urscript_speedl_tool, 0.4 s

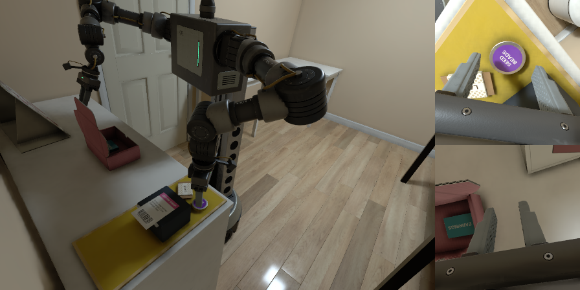R -559 432 910, -29 90 -31, -73 0 69, 30. L -4 544 514, 0 100 0, -18 0 -98, 67. Base. Camera 1407, 5 55 83, 100 -9 0

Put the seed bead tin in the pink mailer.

speedl(in_tool([0.000, 0.000, 0.000, 0.00, 0.00, 0.00]), a=5) # right
rq_move(186) # right
speedl(in_tool([-0.009, 0.000, 0.084, 0.00, 0.00, 0.00]), a=5) # left
rq_move(100) # left
set_base([0.000, 0.000, 0.000])
